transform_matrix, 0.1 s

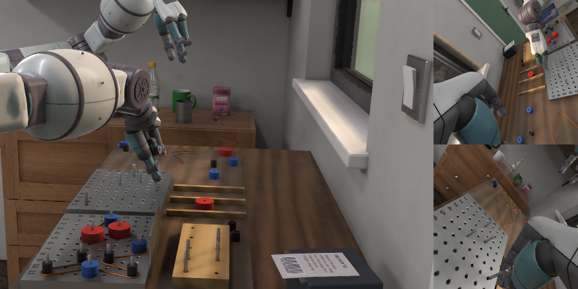R 648 -67 81, 31 8 -95, 2 100 9, 0, tips 21 47 153, 25 68 155, 9 56 79. L 665 271 299, 19 6 -98, -45 89 -4, 33, tips 21 -21 153, 22 -95 155, 8 -54 93. Camera 770 -1279 463, 1 97 -25, 100 0 4
right matrix: -0.951 0.022 0.308 0.648 0.049 0.995 0.082 -0.067 -0.305 0.094 -0.948 0.081; gripper: 0.000; thumb: 0.021 0.047 0.153; index: 0.025 0.068 0.155; middle: 0.009 0.056 0.079
left matrix: -0.871 -0.451 0.194 0.665 -0.449 0.892 0.059 0.271 -0.200 -0.035 -0.979 0.299; gripper: 0.033; thumb: 0.021 -0.021 0.153; index: 0.022 -0.095 0.155; middle: 0.008 -0.054 0.093

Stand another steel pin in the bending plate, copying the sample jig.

right matrix: -0.951 0.022 0.308 0.648 0.049 0.995 0.083 -0.066 -0.305 0.094 -0.948 0.078; thumb: 0.022 0.054 0.151; index: 0.026 0.061 0.153
left thumb: 0.021 -0.021 0.154
